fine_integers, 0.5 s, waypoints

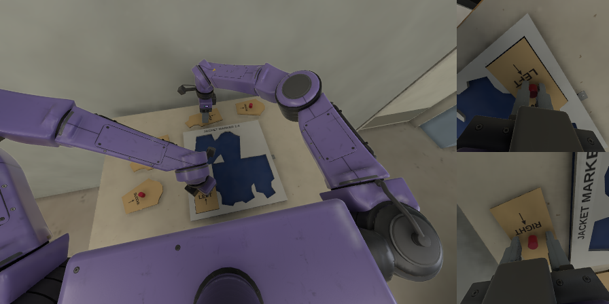R 614 3 22, 0 14 -99, -100 0 0, 45. L 274 45 29, 0 0 -100, 71 71 0, 16. Base. Head -11 62. Camera 113 -12 584, 46 -9 -88, -19 -98 0
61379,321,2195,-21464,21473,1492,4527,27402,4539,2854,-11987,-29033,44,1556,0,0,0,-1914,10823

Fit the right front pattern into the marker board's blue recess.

61424,314,3377,-21461,21473,1487,0,27320,4551,3929,-11989,-29031,53,4556,3,0,3,-1913,10820
